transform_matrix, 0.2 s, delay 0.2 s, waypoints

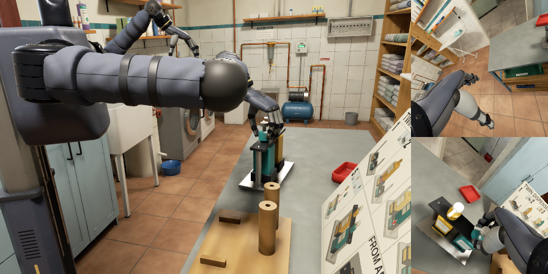R 567 -92 157, -1 1 -100, 85 -53 -1, 25, tips 14 27 124, 21 66 125, 4 68 125, -13 62 121, -28 64 110. L 418 446 346, 0 0 -100, -100 0 0, 96, tips 15 12 123, 21 -106 124, 4 -106 125, -13 -107 122, -28 -104 102. Base. Camera 250 -839 425, 18 93 -32, 98 -21 -5
right matrix: 0.526 0.850 -0.005 0.567 0.850 -0.526 0.008 -0.092 0.004 -0.009 -1.000 0.157; gripper: 0.025; thumb: 0.014 0.027 0.124; index: 0.021 0.066 0.125; middle: 0.004 0.068 0.125; ring: -0.013 0.062 0.121; little: -0.028 0.064 0.110
left matrix: -0.001 -1.000 0.000 0.418 -1.000 0.001 0.001 0.446 -0.001 0.000 -1.000 0.346; gripper: 0.096; thumb: 0.015 0.012 0.123; index: 0.021 -0.106 0.124; middle: 0.004 -0.106 0.125; ring: -0.013 -0.107 0.122; little: -0.028 -0.104 0.102
base: 0.000 0.000 0.000

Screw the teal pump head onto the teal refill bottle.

right matrix: 0.785 0.619 -0.008 0.566 0.619 -0.785 0.002 -0.091 -0.005 -0.006 -1.000 0.156; gripper: 0.011; thumb: 0.015 0.036 0.121; index: 0.021 0.061 0.124; middle: 0.004 0.063 0.124
left matrix: -0.001 -1.000 0.000 0.417 -1.000 0.001 0.000 0.446 0.000 0.000 -1.000 0.345
